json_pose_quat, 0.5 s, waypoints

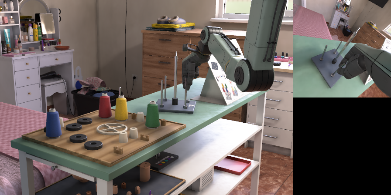R 512 -319 116, 11 6 -99, 75 -66 4, 0, tips 20 43 148, 23 65 151, 8 54 75, -13 52 68. Base. Camera -245 1083 464, 55 -80 -25, -82 -57 1
{"arm": {"position": [0.512, -0.319, 0.116], "rotation": [0.005, -0.910, -0.409, -0.065], "gripper": 0.000, "thumb": [0.020, 0.043, 0.148], "index": [0.023, 0.065, 0.151], "middle": [0.008, 0.054, 0.075], "ring": [-0.013, 0.052, 0.068]}, "base": [0.000, 0.000, 0.000]}

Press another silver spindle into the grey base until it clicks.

{"arm": {"position": [0.511, -0.319, 0.111], "thumb": [0.022, 0.057, 0.144], "index": [0.025, 0.050, 0.145]}}
